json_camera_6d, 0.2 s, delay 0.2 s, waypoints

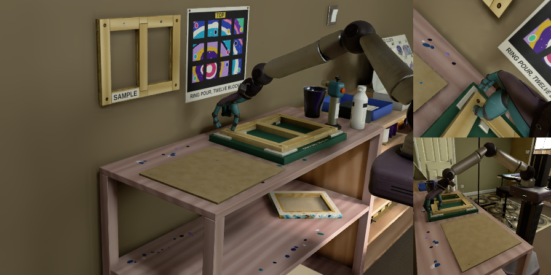R 68 -42 1835, -8 94 33, -88 -22 43, 42, tips 14 19 124, 23 76 125, 6 76 125, -10 40 66, -21 39 60. Base. Camera 584, 3 -95 -31
{"arm": {"position": [0.068, -0.042, 1.835], "rotation": [-0.472, 0.254, -0.844, -0.878, -0.220, 0.425], "gripper": 0.042, "thumb": [0.014, 0.019, 0.124], "index": [0.023, 0.076, 0.125], "middle": [0.006, 0.076, 0.125], "ring": [-0.010, 0.040, 0.066], "little": [-0.021, 0.039, 0.060]}, "base": [0.000, 0.000, 0.000]}

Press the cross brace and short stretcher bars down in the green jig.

{"arm": {"position": [0.083, -0.081, 1.834], "rotation": [-0.472, 0.253, -0.844, -0.876, -0.242, 0.418], "gripper": 0.041, "thumb": [0.016, 0.019, 0.125], "index": [0.023, 0.076, 0.125], "middle": [0.006, 0.076, 0.126], "ring": [-0.010, 0.041, 0.066], "little": [-0.021, 0.039, 0.059]}, "base": [0.000, 0.000, 0.000]}
